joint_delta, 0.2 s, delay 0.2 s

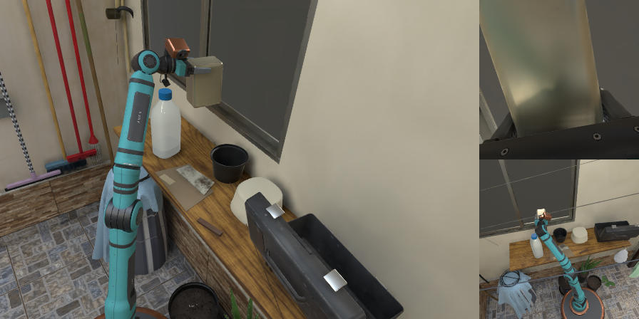R joints 1 11 26 -54 75 31, 654 -184 1644, 60 -79 -13, 80 60 2, 85. Camera -569 -416 2133, 80 2 -60, 11 -99 11

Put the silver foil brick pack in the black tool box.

R592446571468542528494
